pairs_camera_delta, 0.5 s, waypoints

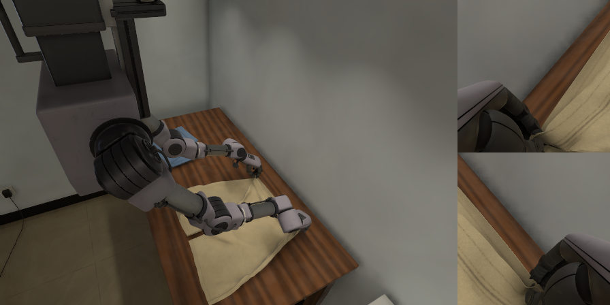R 283 324 1148, 3 71 70, 66 -54 52, 0, tips 15 49 120, 22 61 126, 5 58 125, -11 53 122, -29 54 109. L 130 122 1379, 7 76 65, -100 10 -1, 0, tips 16 -47 121, 21 -58 125, 5 -57 125, -11 -51 122, -29 -53 109. Base. Camera 1015, 4 -77 -64

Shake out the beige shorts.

R: position x=-1 y=+1 z=+0 rotation rx=-0.1 ry=-0.1 rz=+0.1 thumb thumb_x=+4 thumb_y=+19 thumb_z=-10 index index_x=-2 index_y=-20 index_z=-8 middle middle_x=+0 middle_y=-10 middle_z=-5 ring ring_x=+0 ring_y=+1 ring_z=+0 little little_x=+0 little_y=+0 little_z=+0 | L: position x=-1 y=+1 z=+0 rotation rx=+0.0 ry=-0.1 rz=+0.1 thumb thumb_x=+3 thumb_y=-22 thumb_z=-12 index index_x=-1 index_y=+18 index_z=-8 middle middle_x=+0 middle_y=+9 middle_z=-5 ring ring_x=+0 ring_y=+0 ring_z=+0 little little_x=+0 little_y=+0 little_z=+0 | base forward=+25 left=+0 turn_left=+0.0
